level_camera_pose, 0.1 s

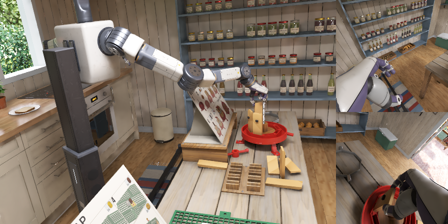R 434 537 1492, -1 99 14, 100 0 8, 26, tips 15 18 124, 14 74 125, 6 45 63, -11 43 56, -22 42 51. L -280 323 1978, 47 86 -18, -55 12 -83, 53, tips 15 -13 124, 24 -81 126, 7 -81 125, -10 -40 66, -21 -39 60. Base. Camera 744, -4 34 94, 99 11 0
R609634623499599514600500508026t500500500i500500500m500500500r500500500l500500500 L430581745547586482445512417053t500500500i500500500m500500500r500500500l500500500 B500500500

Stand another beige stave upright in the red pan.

R609635623499599514600500507011t501511498i501490499 Lt499500500r500500499
